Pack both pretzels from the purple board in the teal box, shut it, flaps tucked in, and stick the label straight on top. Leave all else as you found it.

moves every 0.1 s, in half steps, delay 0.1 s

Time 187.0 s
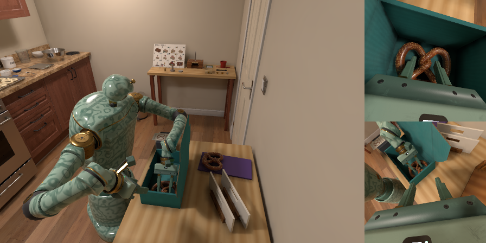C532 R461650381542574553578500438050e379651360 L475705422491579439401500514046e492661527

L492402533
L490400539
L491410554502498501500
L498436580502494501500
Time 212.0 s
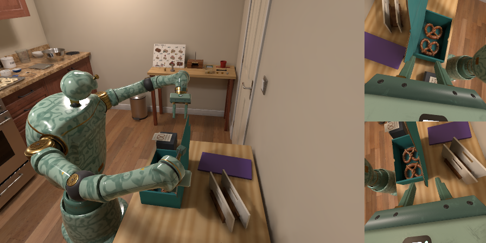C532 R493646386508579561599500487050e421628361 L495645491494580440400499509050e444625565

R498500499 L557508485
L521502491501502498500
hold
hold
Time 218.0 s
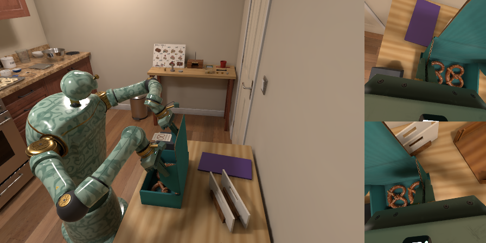C532 R482660407555583493487500401003e414640352 L491660474555583493487500401003e449620550

R461530507499518508505e497480497 L459532502500484506500
R454538502e489488490 L455540507
R453544500497498508500e481494482 L453546511504504506500
R456546497495492507500e478496479 L457550512504510508500
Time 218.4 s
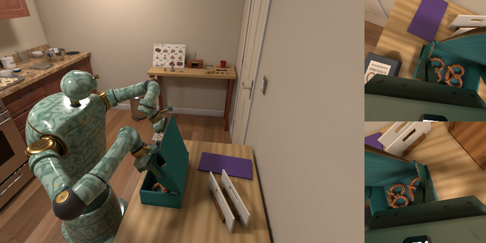C532 R474666409554583490478503402003e413637351 L483666474555583496496498400003e450621548

R463544495495492507500e480496484 L466546511506508507505
R472538496495494507500e485500488 L475540510504506506500
R480528497497498508500 L483530506502504505500
R488520498 L490522505
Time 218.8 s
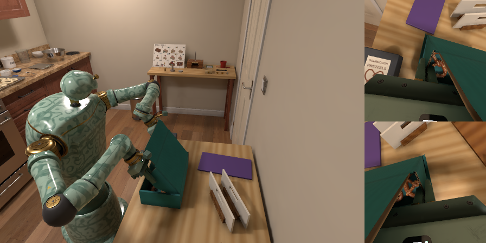C532 R467674409555583493486501401003e408637347 L476673475555583493488499401003e450625551

R494512498 L495514502
hold
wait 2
L500500500500500500500
hold
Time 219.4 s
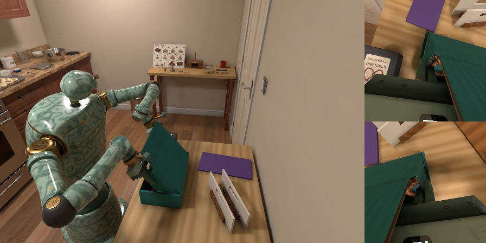C532 R466675409554584493486501401002e407638346 L475675475555584493488500401003e450626551

hold
hold
L500500500500500500523
hold
hold
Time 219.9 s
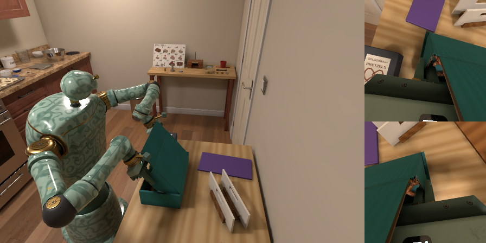C532 R466675409554584493486501401002e408638346 L475675476554584493488500401023e450626551

hold
L491492501501500503500
L471478504500498504500
L450470509
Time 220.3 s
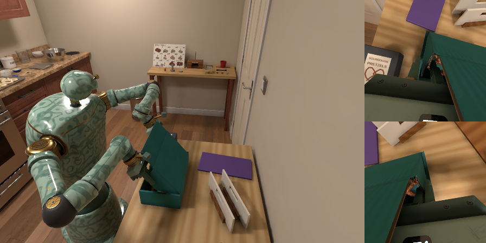C532 R466675409554584493486501401002e407638346 L474674476553584494488500401026e450625551

L436474517
L441484534493500508521
L470494564471496528500
L496498580449492545527
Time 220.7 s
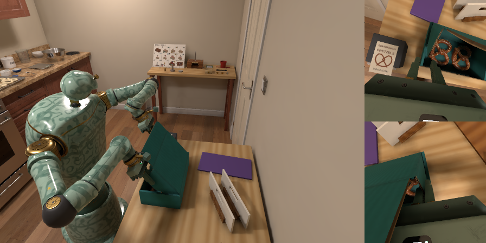C532 R466675408554584493486500401002e408638346 L462669481549586490489494401043e448622555

L505490566439490554500
L505478532437488556500
L506466500437488556500
L506458483437490556500
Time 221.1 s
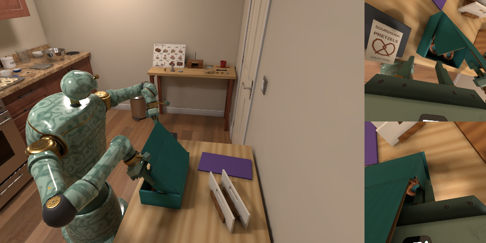C532 R466675408553584493485501401002e408638346 L463666491517587454508452413055e433639581

L508454477434490557500
L509452476434488557500
L510448478435488555500e483548505
L512446479435490555500e485550501
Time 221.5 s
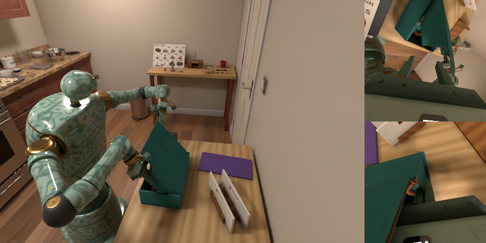C532 R466675408553584493485501401002e408638346 L464656486492558419540427444055e428649585

L515446482435490555500
L513452475440490552500
L510458455449490545500
L503470435463492531500
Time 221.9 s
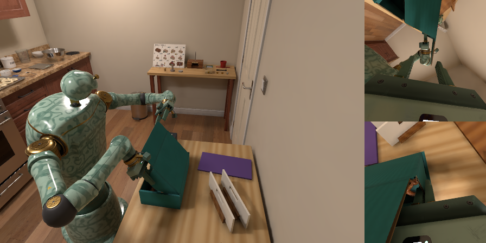C532 R466675408553584492485501401002e408638346 L467646481485514402570432480055e426660584

L494484423479496516500
L492496431493498506460
L496500460500500500460
L499500487500500500466
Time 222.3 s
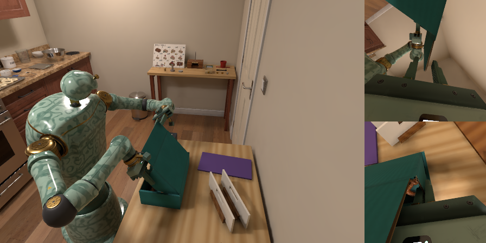C532 R466675408553584492485500401002e408638347 L466643467486500401578438489019e430667576

hold
hold
hold
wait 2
R501502498499500504524
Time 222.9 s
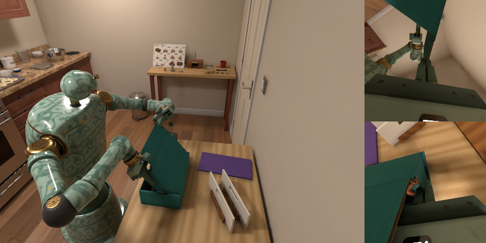C532 R466675408554584493485501401002e408638346 L466643467486501401577437489002e432667574

hold
hold
hold
R490492503
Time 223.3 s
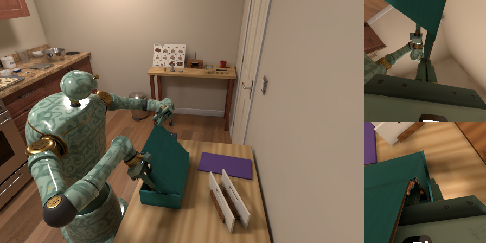C532 R466676408552585492485500401026e408638347 L466643467486501401577437489002e432667575

R468474505
R449464505
R435470502
R436480483502500501500 L497502501497498497500
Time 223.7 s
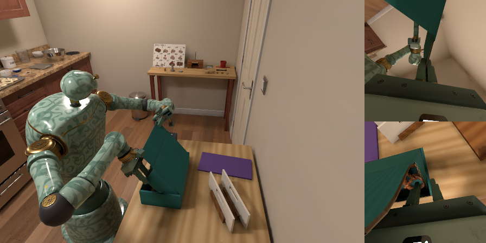C532 R457670409553585492485500401026e405634345 L466643467486501401577437489002e431667575

R454492440503496503500 L496504500497498490500
R477498406507490505497 L492508499496498482500
R493500393510486508500 L489512500493500467500
R514500409515476512496 L486518503492500452500
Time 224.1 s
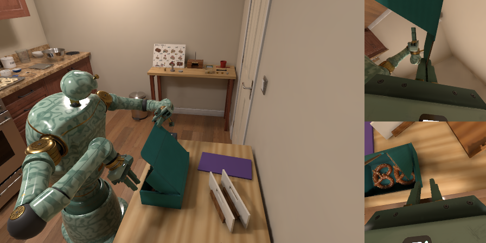C532 R451669395551586498490503401023e391636336 L465644467487501401570430490002e431668575

R552496451523462517500 L484526503489500438500
R585492489533452521496 L486530503488500427500
R601492510534446523500 L493534502489500421500
R601490520534446523496 L496536500487500419500
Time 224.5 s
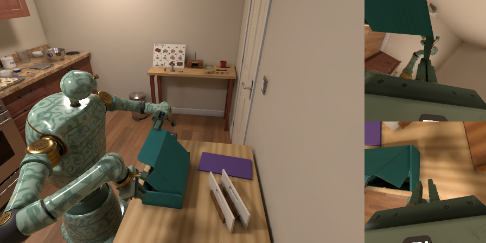C532 R464668386535590527517522404016e383638333 L462649467487500401532405496002e427673575

R594490528533450521500 L500534500489500421500
R585492540529454519497 L504532500490500424500
R574496564524460515500 L511530498490500424500
R564500588521468512497 L515530499489498426500
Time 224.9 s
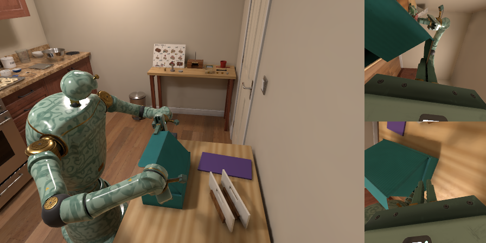C532 R483666393505584555544547423008e407637346 L462657467486500401477403503002e424680573

R545504602514478509500 L515524499492498435500
R532508610506486507500 L513518499493498449500
R527510612505490504500 L507510498497500469500
R525512612505490504500 L500500500499500491500
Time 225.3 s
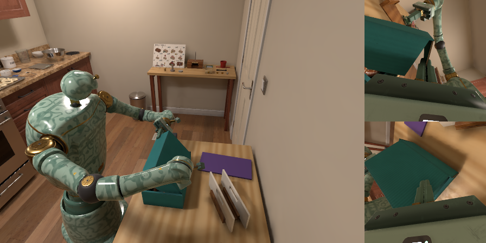C532 R493668414491578562551557436000e425636366 L466662467486500401439421509002e423684569

R520512608505490504500 L491486501505498527500
R513514598504492501500 L482470502508500558500
R494518574502496501500 L480460501511502579500
R481520551 L485458501511502579540
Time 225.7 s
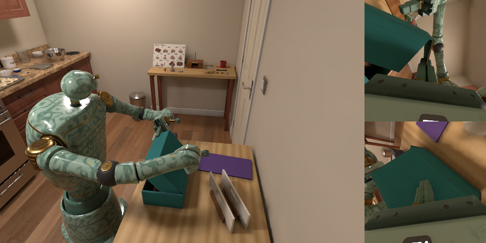C532 R495672438484575564554561442000e434638384 L463657467487500401471404504002e424681572

R485512524 L491474501507502550500
R493504508 L496490500502502518500
hold
R498500499 L498498510
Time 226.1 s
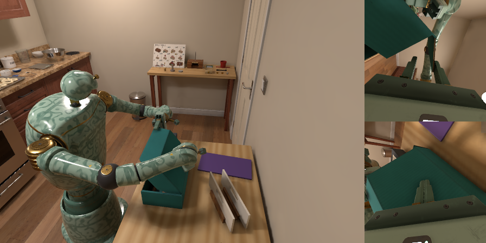C532 R494673441485575564553561441000e433640383 L463654467487500401494400501042e425678573

L497492548
L497482582503502492500
L496470575510510472500
L493462548518518451500
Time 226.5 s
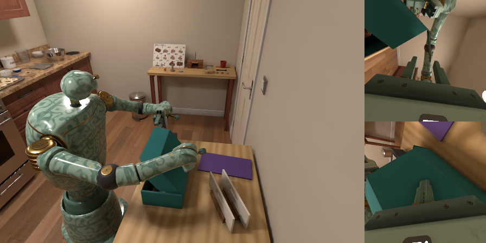C532 R494673441485575564554561442000e433640383 L462652479486502401489401499042e421676579

L490458520524522436500
L492458505526524431500
L492460499526526429500
L493462495527526427496
